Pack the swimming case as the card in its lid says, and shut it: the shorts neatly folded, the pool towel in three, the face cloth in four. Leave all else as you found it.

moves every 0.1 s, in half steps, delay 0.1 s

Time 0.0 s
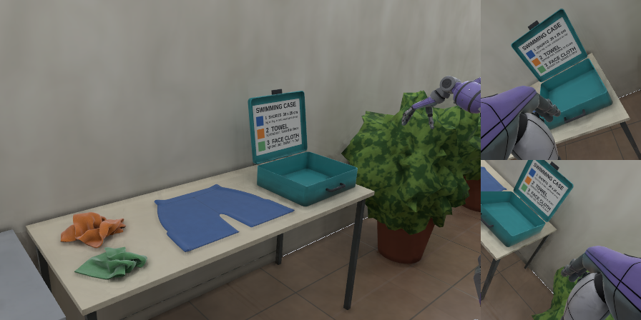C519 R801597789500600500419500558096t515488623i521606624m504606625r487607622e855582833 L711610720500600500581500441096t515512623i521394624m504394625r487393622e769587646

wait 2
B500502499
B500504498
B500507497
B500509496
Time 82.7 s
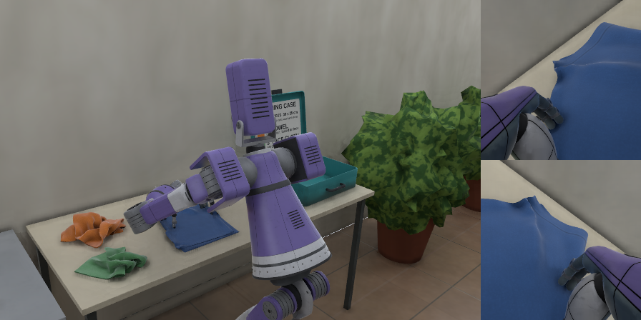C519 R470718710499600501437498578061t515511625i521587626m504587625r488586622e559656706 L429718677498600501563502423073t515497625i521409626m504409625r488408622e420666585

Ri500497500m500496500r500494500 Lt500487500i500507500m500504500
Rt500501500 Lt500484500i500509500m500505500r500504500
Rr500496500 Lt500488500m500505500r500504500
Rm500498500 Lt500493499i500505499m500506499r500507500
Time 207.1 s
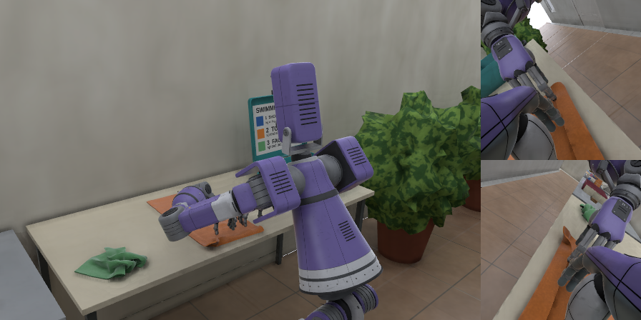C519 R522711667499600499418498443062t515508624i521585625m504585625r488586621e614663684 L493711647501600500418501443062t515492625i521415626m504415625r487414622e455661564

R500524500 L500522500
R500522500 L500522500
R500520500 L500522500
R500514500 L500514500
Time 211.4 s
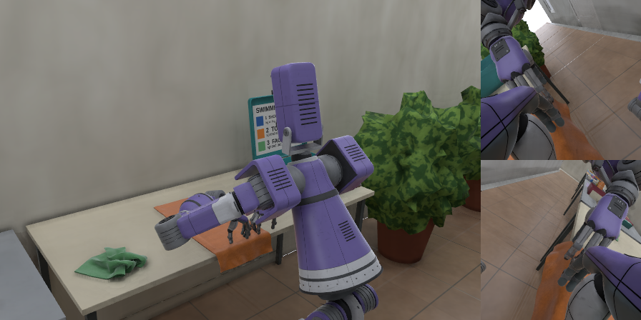C519 R536708650499600499416499446063t515508624i520586626m504585625r488586621e628661680 L507708628501600501419501441061t515491624i521415625m504415625r487415622e454660550

R486470531501520498500 L464470513500478500500
R486468531501520498500e495482511 L464470513500478500500
R484468530500518500500 L467468512499478502500
R484468530500518500500 L465468511499478502500
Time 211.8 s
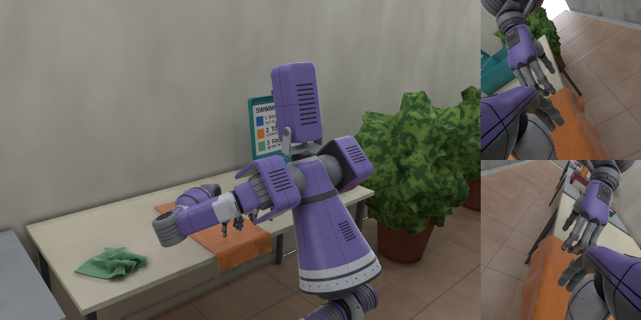C519 R533701656499600500409499458063t515508624i520586626m504585625r488586621e627658682 L500702631501600501430501429063t515492625i521414625m504414625r487414622e452655547

R487468529500520500500 L465468511500478500500
R486468531500520500500 L465468511500478500500
R486470531501520498500 L464468513499478502500
R488476523501516498500 L472476510500482500500
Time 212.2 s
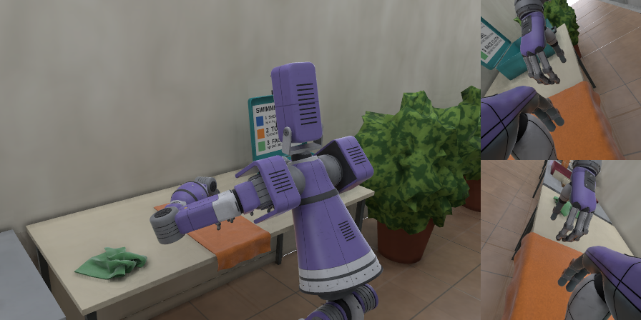C519 R530695663499600500404499472063t515508624i520586626m504585625r488586621e626656684 L493694633500600500443500418063t515492625i521414625m504414625r487414622e451652545

R495488511
hold
hold
hold
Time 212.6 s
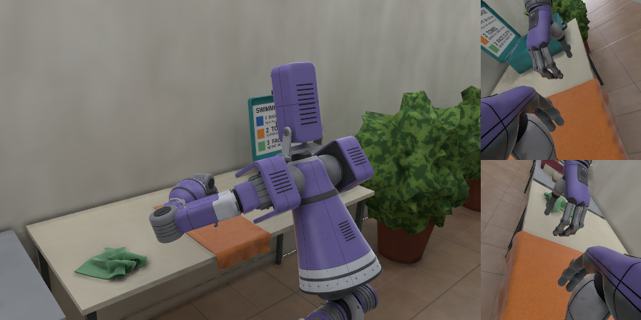C519 R529692665500600500403500477063t515508624i520586626m504585625r488586621e624655684 L490692634500600500448501415063t515492625i521414625m504414625r487414622e451650545

hold
L500500500
hold
hold
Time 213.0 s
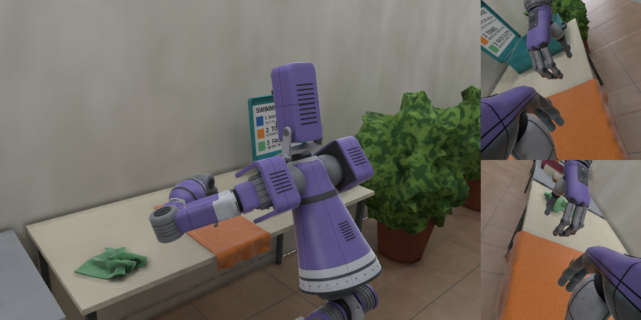C519 R529692665500600500403500477063t515508624i520586626m504585625r488586621e624655684 L490692634500600500448501415063t515492625i521414625m504414625r487414622e451650545

hold
hold
hold
B503500500
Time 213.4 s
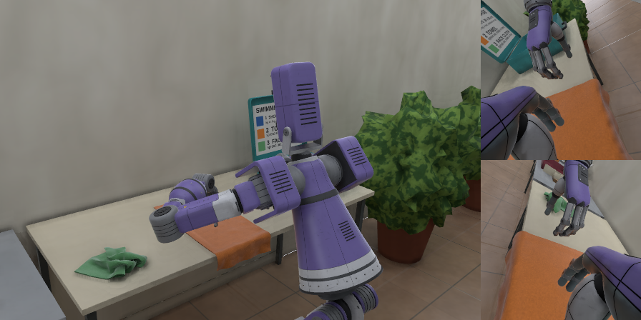C519 R529692665500600500403500477063t515508624i520586626m504585625r488586621e624655684 L490692634500600500448501415063t515492625i521414625m504414625r487414622e451650545

B513502500
B527504500
B541505500
B551506501
